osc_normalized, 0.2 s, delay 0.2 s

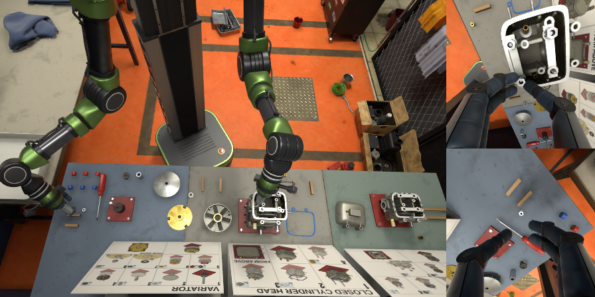R 324 -618 130, 0 0 -100, -94 -33 0, 25, tips 0 -22 145, 12 20 147, -12 20 147. L 632 -9 251, -1 0 -100, 65 -76 -1, 7, tips 0 13 146, 12 -12 147, -12 -12 147. Base. Camera 740 -253 1080, -34 23 -91, 48 88 4

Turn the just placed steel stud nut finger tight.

[0.000, 0.000, 0.000, 0.000, 0.000, 0.000, 0.58, 0.000, 0.000, 0.000, 0.000, 0.000, 0.000, 0.000, 0.000, 0.000, -0.001, 0.008, -0.002, 0.001, 0.001, -0.275, 1.00, 0.000, -0.029, -0.007, 0.000, 0.015, -0.004, 0.000, 0.002, -0.009, 0.000, 0.000, 0.000]
